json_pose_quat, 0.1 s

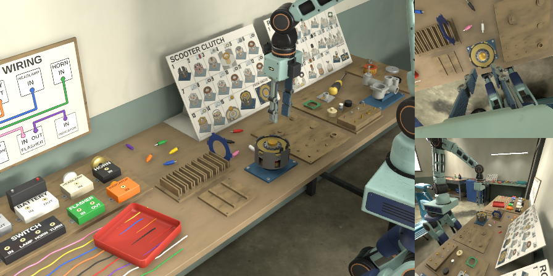R 418 28 1026, 1 0 -100, -18 -98 0, 42. Base. Camera -227 1211 1778, 52 -67 -53, -80 -60 -2
{"arm": {"position": [0.418, 0.028, 1.026], "rotation": [0.000, -0.996, 0.093, -0.004], "gripper": 0.042}, "base": [0.000, 0.000, 0.000]}

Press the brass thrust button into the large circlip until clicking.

{"arm": {"position": [0.415, 0.029, 1.031], "rotation": [0.000, -0.996, 0.093, 0.000]}}
